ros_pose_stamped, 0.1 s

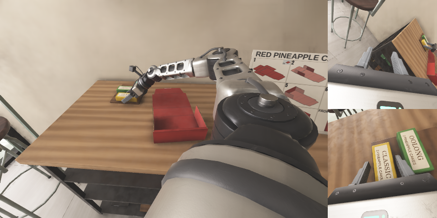R 560 -447 888, 68 34 -64, 45 -89 0, 67. L 537 244 997, 56 -60 -57, -43 -80 41, 50. Base. Head -57 39. Camera 86 -72 1266, 42 -65 -63, -84 -54 0
right_pose: {position: {x: 0.5604, y: -0.4467, z: 0.8880}, orientation: {x: -0.882, y: -0.210, z: -0.410, w: 0.096}}
right_gripper: {position: 0.0668}
left_pose: {position: {x: 0.5375, y: 0.2436, z: 0.9968}, orientation: {x: 0.877, y: -0.128, z: 0.362, w: 0.288}}
left_gripper: {position: 0.0500}
base: {forward: 0.0000, left: 0.0000, turn_left: 0.000}
head: {pan: -1.000, tilt: 0.682}

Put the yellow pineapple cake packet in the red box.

right_pose: {position: {x: 0.5602, y: -0.4468, z: 0.8881}, orientation: {x: -0.882, y: -0.209, z: -0.410, w: 0.096}}
right_gripper: {position: 0.0588}
left_pose: {position: {x: 0.5375, y: 0.2436, z: 0.9967}, orientation: {x: 0.877, y: -0.128, z: 0.362, w: 0.288}}
base: {forward: -0.0001, left: 0.0000, turn_left: 0.000}
head: {pan: -0.998, tilt: 0.682}
